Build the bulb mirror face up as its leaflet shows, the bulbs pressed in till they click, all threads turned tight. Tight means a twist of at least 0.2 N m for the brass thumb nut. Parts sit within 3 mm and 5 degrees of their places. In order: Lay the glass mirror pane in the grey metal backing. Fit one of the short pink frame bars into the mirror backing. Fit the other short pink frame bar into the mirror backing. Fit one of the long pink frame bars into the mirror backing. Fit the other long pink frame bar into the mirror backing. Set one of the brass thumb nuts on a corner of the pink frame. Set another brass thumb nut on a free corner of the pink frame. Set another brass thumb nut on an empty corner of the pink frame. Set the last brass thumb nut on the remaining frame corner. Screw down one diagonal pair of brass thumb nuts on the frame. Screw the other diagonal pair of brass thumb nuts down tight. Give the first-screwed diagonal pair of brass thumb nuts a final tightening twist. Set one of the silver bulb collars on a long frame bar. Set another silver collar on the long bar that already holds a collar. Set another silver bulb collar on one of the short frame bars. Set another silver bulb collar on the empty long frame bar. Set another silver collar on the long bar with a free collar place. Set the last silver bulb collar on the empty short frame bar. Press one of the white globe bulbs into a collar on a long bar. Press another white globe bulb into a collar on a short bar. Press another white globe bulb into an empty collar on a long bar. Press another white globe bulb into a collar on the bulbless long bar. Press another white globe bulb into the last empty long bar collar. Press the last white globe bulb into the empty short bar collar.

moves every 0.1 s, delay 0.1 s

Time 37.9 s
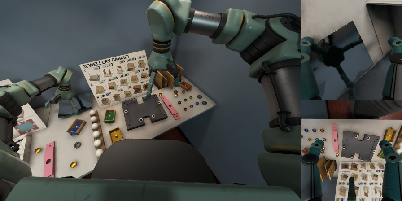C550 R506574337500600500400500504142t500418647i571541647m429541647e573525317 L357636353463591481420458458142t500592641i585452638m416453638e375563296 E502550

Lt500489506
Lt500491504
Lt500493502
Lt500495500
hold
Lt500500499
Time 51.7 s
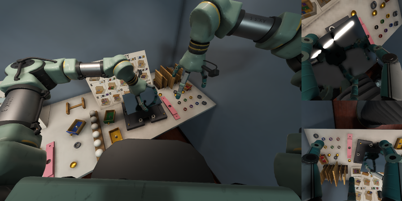C550 R536575336500600500400500504142t500418647i571541647m429541647e599526306 L492612348540591514586458530139t500557650i585462638m424470644e402552318 E502550

L500523498
hold
L500501499
hold
hold
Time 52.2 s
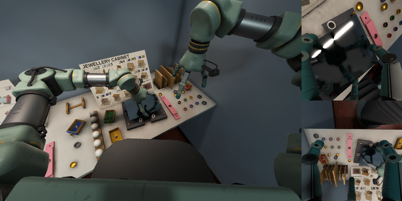C550 R536574336500600500400500504142t500418647i571541647m429541647e599525306 L492623348540591514586458530139t500557650i585462638m424470644e403558318 E502550

hold
hold
R500498497
hold
hold
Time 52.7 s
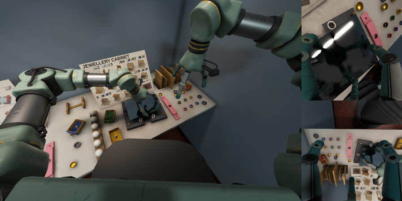C550 R536574335500600500400500504142t500418647i571541647m429541647e599525306 L492623348540591514586458530139t500557650i585462638m424470644e403558318 E502550

hold
R500498499
hold
hold
hold
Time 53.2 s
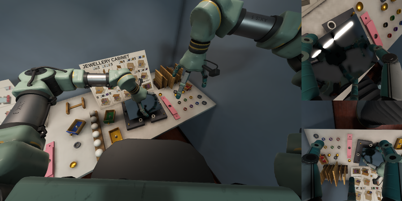C550 R536574335500600500400500504142t500418647i571541647m429541647e599525306 L492623348540591514586458530139t500557650i585462638m424470644e403558318 E502550

hold
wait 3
L501505499500503500500
L502512500500505500500
L502518500
L502519500
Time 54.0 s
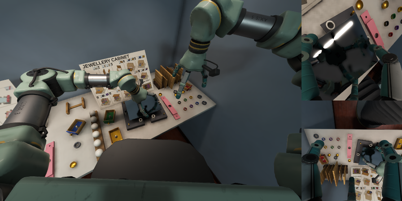C550 R536574335500600500400500504142t500418647i571541647m429541647e599525306 L493625348540591513586458527139t500557650i585462638m424470644e403559318 E502550

L501518499
L500517499
L499512498
hold
hold
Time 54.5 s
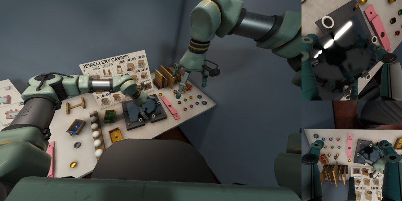C550 R536574335500600500400500504142t500418647i571541647m429541647e599525306 L493633348541590512587457526139t500557650i585462638m424470644e404564318 E502550

hold
hold
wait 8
L500499499
L501500499
L501502499
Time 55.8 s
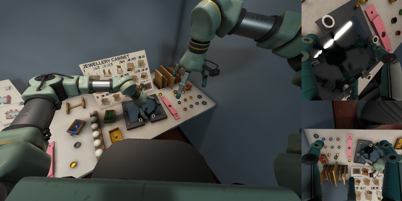C550 R536574335500600500400500504142t500418647i571541647m429541647e599525306 L493633348541590513587457526139t500557650i585462638m424470644e404564318 E502550

L501504499
L500505499
L500505499
L499503499
hold
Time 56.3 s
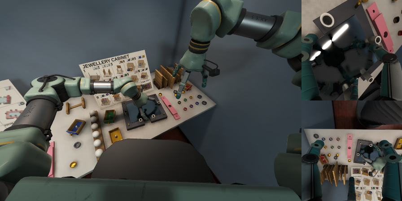C550 R536574335500600500400500504142t500418647i571541647m429541647e599525306 L493635348541591513587457526139t500557650i585462638m424470644e405566318 E502550

Li465509511
L500501499
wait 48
L500499498
L499498498
hold
hold
L499500498
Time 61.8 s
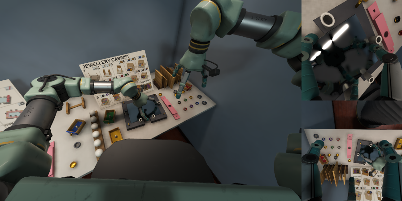C550 R536574336500600500400500504142t500418647i571541647m429541647e599525306 L493636348540591512587458526139t500557650i585462638m424471644e405565318 E502550

L499500499
hold
hold
hold
hold
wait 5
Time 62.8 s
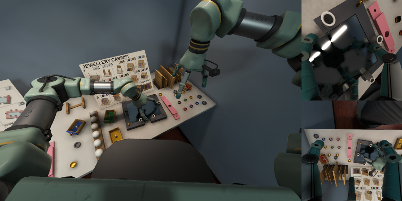C550 R536574336500600500400500504142t500418647i571541647m429541647e599525306 L493636348540591513587458526139t500557651i585463638m424472644e404566318 E502550

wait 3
Lt500501501i466511511m535508506
L502499499t500506500i470509511m530506507
L503499499t500522495i484501507m513495504
L505499500t500535488i498492500m495484496
L505499500t500532486i502489496m489481491
L507499501t500535484i503488496m488481489
L510497502500500499500t500538481i502490496m489484489
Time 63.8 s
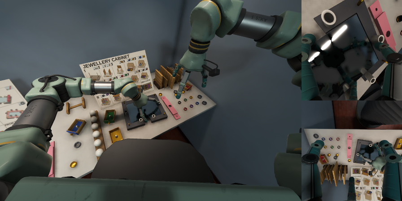C550 R536574336500600500400500504142t500418647i571541647m429541647e600525306 L493637348540591512587459527142t500570647i588456636m418462641e405566318 E502550

L509497502t500541479i500490497m489483489
Lt500544477i500492497m489482488
Lt500544477i500492497m489481487
Lt500544475i499491497m490481486
Lt500500501i499499500m493487489
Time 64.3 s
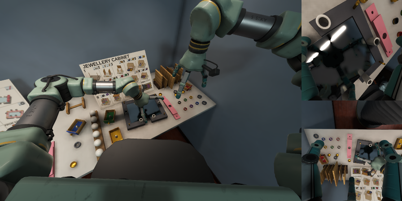C550 R536574336500600500400500504142t500418647i571541647m429541647e599525306 L495636349541590512586457527142t500607628i587448634m411449633e406566319 E502550

Lt500493506i500501500m495491491
Lt500492507i500503501m495492492
Lt500494505m494493492
Li499502501
R499499499 L498492498m493493492
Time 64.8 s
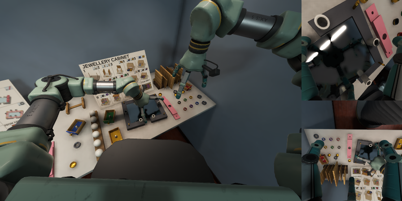C550 R536574335500600500400500504142t500418647i571541647m429541647e599525306 L496636349540591513586458528142t500601634i588449634m413447634e407566319 E502550

L498478498
L497459498m493494492
L494442498
L490432498m496500497
L485429499m498503500
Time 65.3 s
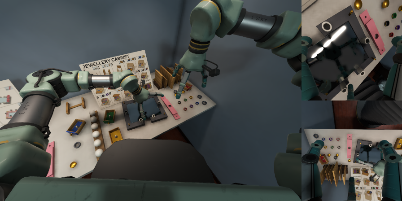C550 R536574335500600500400500504142t500418647i571541647m429541647e599525306 L494624349540591513587458527142t500601634i587450634m414445633e405560319 E502550

L480429500m499504500
L476430500m500503501
L477442499
L484462499
hold
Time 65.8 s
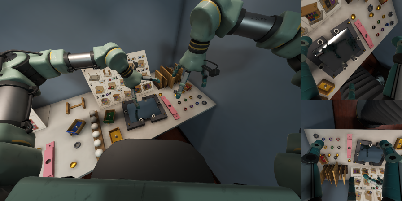C550 R536574335500600500400500504142t500418647i571541647m429541647e599525306 L486597349540591513587458527142t500601634i587450634m413450634e398544316 E502550

hold
hold
hold
hold
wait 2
L499500498
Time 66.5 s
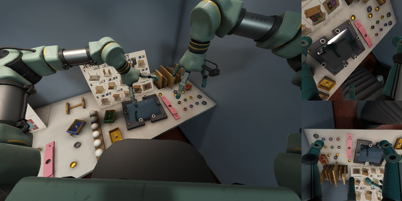C550 R536574335500600500400500504142t500418647i571541647m429541647e599525306 L485595349540591512587458527142t500601634i587450634m413450635e396541315 E502550

hold
hold
L500499499
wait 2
B500500503
B499500513
B499501529
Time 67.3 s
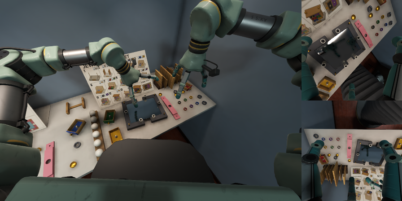C550 R536574335500600500400500504142t500418647i571541647m429541647e599525306 L485595349540591512587458527142t500601634i587450634m413450635e396542315 E502550

B498501544
B497501557
B496502566
B497502574
B497502577
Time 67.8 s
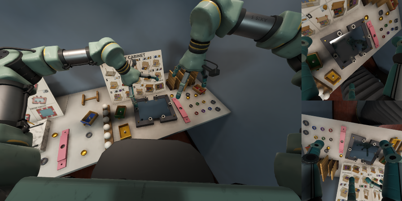C550 R536574335500600500400500504142t500418647i571541647m429541647e596525309 L485595349540591512587458527142t500601634i587450634m413450635e393542311 E502550

B496501577
B496502573
B497501567
B497501557
B498501544
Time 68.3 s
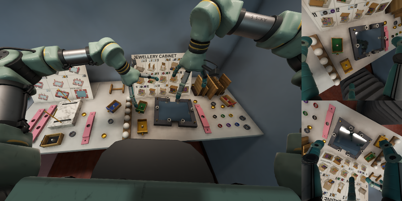C550 R536574335500600500400500504142t500418647i571541647m429541647e598525308 L485595349540591512587458527142t500601634i587450634m413450635e395542313 E502550

B499501529
B500500514
hold
hold
hold
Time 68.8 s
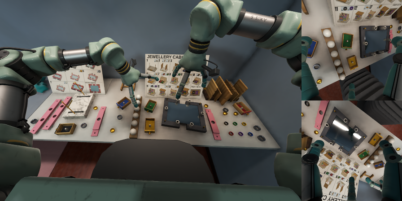C550 R536574336500600500400500504142t500418647i571541647m429541647e599525306 L485595349540591512587458527142t500601634i587450634m413450635e397542315 E502550

hold
hold
hold
hold
hold
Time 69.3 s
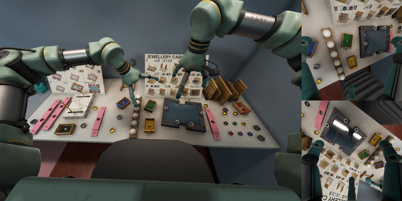C550 R536574335500600500400500504142t500418647i571541647m429541647e599525306 L485595349540591512587458527142t500601634i587450634m413450635e396542315 E502550

R516511495t500507500i494496500m506496500 L480504493499502503500t500493506i493504506m507504506
R532523492500501500500t500512500i490494500m510494500 L459510487498504507500t500488509i489506509m510506509
R546534489t500511500i490494500m510494500 L441515482498506510500t500488508i489506508m511506508
R551537488t500509499i491495499m509495499 L436516480497507511500t500487508i489506508m512507508
R552537488500501500500t500506500i491495500m509495500 L435517480497507511500t500490505i490506505m512507505
R552537489t500505500i490495500m510495500 L435517481497507511500t500492503i490505503m510506503
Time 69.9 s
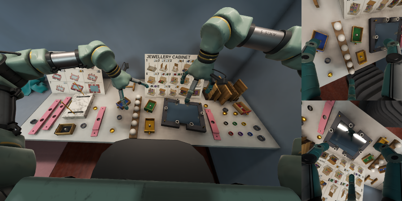C550 R550584333500600500400500505117t500433647i557533647m443533647e613534298 L467600344532595508592467522142t500585645i574457645m426457645e384541306 E502550

R552538488t500505500i490494500m510494500 L434517481498507511500t500493500i490505501m509505501
R551538488500501500500t500507500i490494500m510494500 L434517480498507511500t500495500i489506500m511506500
R551538488t500508500i490494500m510494500 L434517480498507511500t500495500i490506500m510506500
R551538488t500508500i490494500m510494500 L435517480498507512500t500491500i490506500m510506500
R550539489500501499500t500508500i490494500m510494500 L435519480498507512500t500491500i490506500m510506500
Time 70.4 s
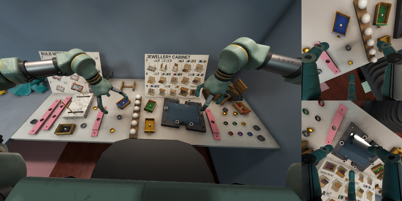C550 R568598329499600500400499506091t500442647i544525647m456525647e625542286 L443607338519598503597480514124t500575647i559466647m442466647e374541296 E502550

R549541489t500509500i496498500m504498500 L437522481499507512500t500491500i490506500m510506500
R545545490500502499500t500509500i496498500m504498500 L440528482499508511500t500492500i490506500m510506500
R539547491t500511500 L447533484499507511500t500492500i490506500m510506500e487507480
R526543493t500505499i490494498m510494498 L463534488499505508500t500491500i490506500m510506500
R514534496t500502500i499499500m501499500 L480530494t500491500i490506500m510505500
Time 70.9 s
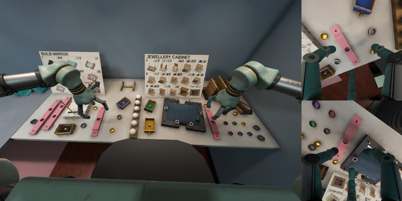C550 R587616325500600499400500508068t500456647i535520647m465520647e634550273 L418617331504600500600496504092t500561647i544475647m456475647e365544284 E502550

R505521498501500500500t500505499i494497499m506497499 L493520497t500490500i496503500m504502500
Rt500503501i503502501m497502501 Lt500491500i496502500m504502500
Rt500502500 L500503499t500490500
Lt500498499i495502499m505503499
Ri502501500m498501500 Lt500489498i484509496m516509496
